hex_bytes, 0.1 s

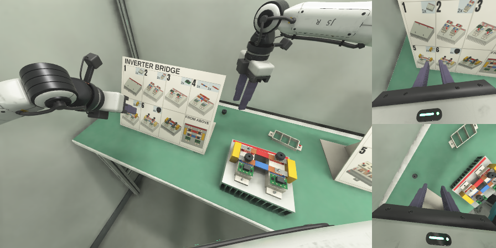R 207 319 413, 0 100 0, 10 0 -99, 45. L -213 324 371, 9 77 64, 99 0 -14, 32. Base. Camera 473, 0 73 68, 100 0 0

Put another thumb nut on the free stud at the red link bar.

7FC73E898800800800A54800800800800800800C04800800800
